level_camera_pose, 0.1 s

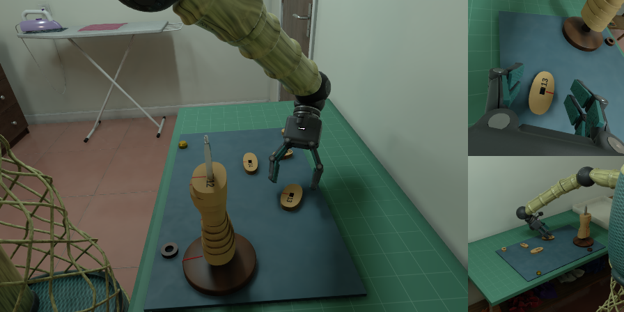R 115 439 572, -27 71 -66, -93 -1 37, 81. Camera 498, -3 54 84, 100 5 0
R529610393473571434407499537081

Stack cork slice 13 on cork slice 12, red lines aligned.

R528613391473571434407499537060
